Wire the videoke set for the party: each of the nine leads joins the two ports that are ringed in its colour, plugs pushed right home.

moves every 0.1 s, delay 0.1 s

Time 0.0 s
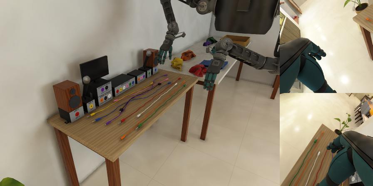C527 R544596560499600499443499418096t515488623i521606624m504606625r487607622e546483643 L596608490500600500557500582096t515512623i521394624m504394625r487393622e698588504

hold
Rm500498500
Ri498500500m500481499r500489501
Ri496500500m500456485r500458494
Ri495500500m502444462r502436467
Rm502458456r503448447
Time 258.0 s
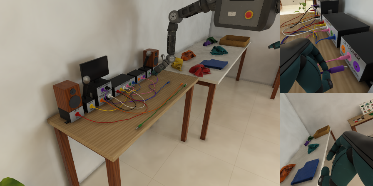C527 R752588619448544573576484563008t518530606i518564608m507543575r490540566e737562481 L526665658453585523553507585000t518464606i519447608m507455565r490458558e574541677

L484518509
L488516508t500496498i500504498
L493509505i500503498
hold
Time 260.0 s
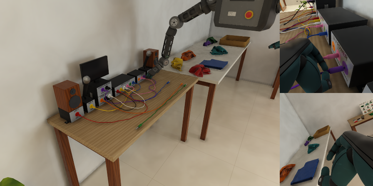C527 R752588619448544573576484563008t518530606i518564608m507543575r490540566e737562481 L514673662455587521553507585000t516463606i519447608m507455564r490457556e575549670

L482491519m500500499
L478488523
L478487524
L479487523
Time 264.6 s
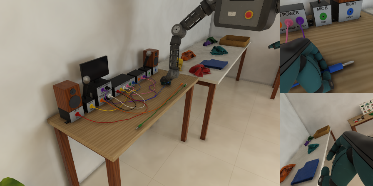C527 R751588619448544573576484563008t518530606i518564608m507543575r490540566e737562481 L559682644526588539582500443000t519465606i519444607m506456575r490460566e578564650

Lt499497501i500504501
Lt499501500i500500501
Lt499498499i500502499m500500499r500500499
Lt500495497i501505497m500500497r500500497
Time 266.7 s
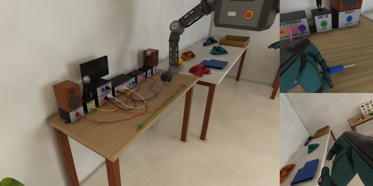C527 R752588619448544573576484563008t518530606i518564608m507543575r490540566e737562481 L560673644526589538583500444000t517464606i519447608m506456567r490459560e575557657

L515497536501490500500
L517497539500488500500
L518497542500487499500
L518496543500487499500
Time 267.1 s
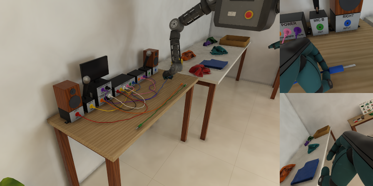C527 R752588619448544573576484563008t518530606i518564608m507543575r490540566e737562481 L566672660520588542590500457000t517464606i519447608m506456567r490459560e576552668

L518496543500488500500
L519496542500488500500
L519496543501487500500
L518496542501487499500
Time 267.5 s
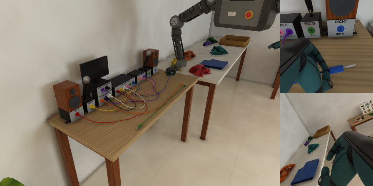C527 R752588619448544573576484563008t518530606i518564608m507543575r490540566e737562481 L573670678512588546597500475000t517464606i519447608m506456567r490459560e578547677

L517496542500487499500
L515496540500486500500
L508497531500481500500
L499498519500475499500
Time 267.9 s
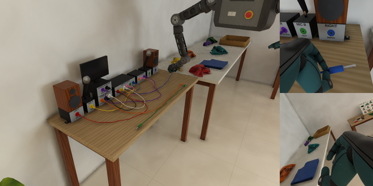C527 R752588619448544573576484563008t518530606i518564608m507543575r490540566e737562481 L579669696502588548600500496000t517464606i519447608m506456567r490459560e581543684

L490498508500471499500
L485498502501470500500
L483498499501469500500
L482498497500469499500
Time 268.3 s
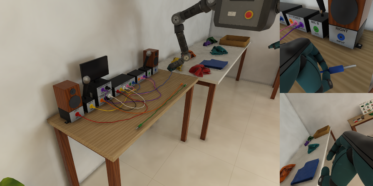C527 R752588619448544573576484563008t518530606i518564608m507543575r490540566e737562481 L574668699483587545593499537000t517464606i519447608m506456567r490459560e582542686

L482498498500469499500t501497499i501503499e498495501
L482499498500469499500t501496498i501504498m500500499r500499499e498498499
L483501499500470499500t500497499i500503499
L484502502500473499500
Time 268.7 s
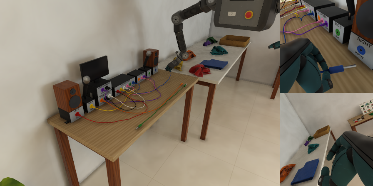C527 R752588619448544573576484563008t518530606i518564608m507543575r490540566e737562481 L565667697466588534566497575000t518464606i519447608m506456567r490458559e582541686

L481507506500483500500
L478512509
L479514510500499500500
L483512510
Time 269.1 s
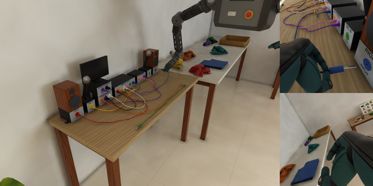C527 R752588619448544573576484563008t518530606i518564608m507543575r490540566e737562481 L557671700460588526550497587000t517464606i519447608m506456566r490458559e583546683

L491507506
hold
L500500500
hold
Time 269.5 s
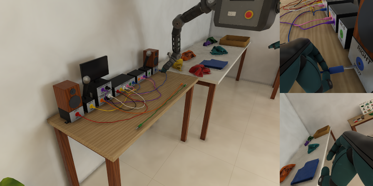C527 R752588619448544573576484563008t518530606i518564608m507543575r490540566e737562481 L554674702460588526549497587000t517464606i519447608m506456566r490458559e583548682

L499500501
L495500502499497498500
L492499503498495496500
L491498505498496497500
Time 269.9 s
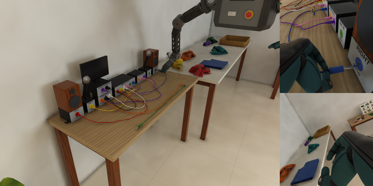C527 R752588619448544573576484563008t518530606i518564608m507543575r490540566e737562481 L552674703461589524546497589000t517464606i519447608m506456566r490458559e583548682

L493499505
L495501504
L495500504
L497500503
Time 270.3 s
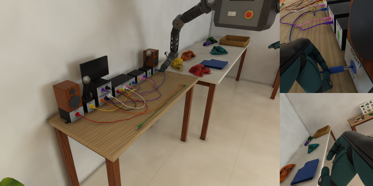C527 R752588619448544573576484563008t518530606i518564608m507543575r490540566e737562481 L549674704462590522545497589000t517464606i519447608m506456566r490458559e584549682

hold
hold
Lt501496498i501504498
L498499501t501494498i501505497m500500499r500500499
L495499503t501493497i501507496m500499498r500500498
